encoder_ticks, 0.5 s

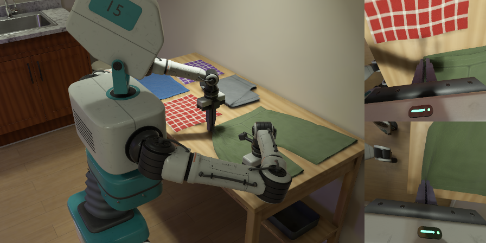R joints 74 40 -85 95 77 -85 -36, 478 -189 821, 0 0 -100, 100 2 0, 2. L joints 87 32 -104 63 -85 74 -58, 583 253 820, 0 -1 -100, 100 2 0, 7. Torso joints 353. Base. Camera -295 -944 1771, 44 73 -53, 85 -53 -2
2884,2499,1081,3129,2922,1077,1641,2,3035,2408,863,2766,1080,2892,1389,7,353,0,0,2048

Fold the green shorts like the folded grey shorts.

2933,2513,1091,3163,2964,1034,1657,2,3063,2440,866,2827,1079,2914,1416,2,354,0,0,2048
